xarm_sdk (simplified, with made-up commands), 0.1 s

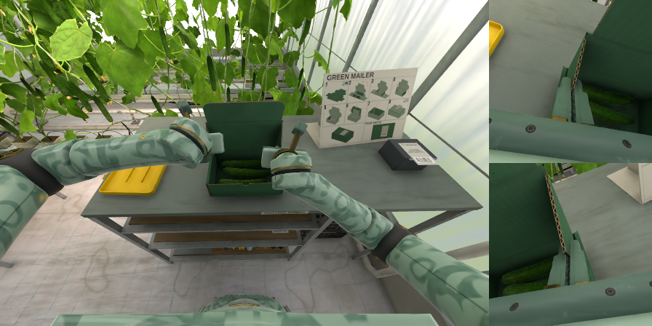R 523 -110 152, 85 -9 -52, -11 -99 -2, 2. L 521 111 176, 73 3 -68, 7 -100 3, 2. Base. Head 0 49. Camera 152 0 513, 66 0 -75, 0 -100 0
right.set_servo_cartesian([523.2, -109.8, 152.1, -177.6, -58.8, -8.5])
right.set_gripper_position(17)
left.set_servo_cartesian([521.1, 110.8, 175.7, 177.3, -47.0, 6.2])
left.set_gripper_position(17)
base.move(0.0, 0.0, 0.0)
head.move(-0.1, 48.6)

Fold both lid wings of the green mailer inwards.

right.set_servo_cartesian([511.7, -111.7, 138.6, -174.7, -69.2, -11.2])
right.set_gripper_position(0)
left.set_servo_cartesian([503.2, 112.7, 159.4, 175.0, -57.9, 8.6])
left.set_gripper_position(0)
base.move(0.0, 0.1, 0.0)
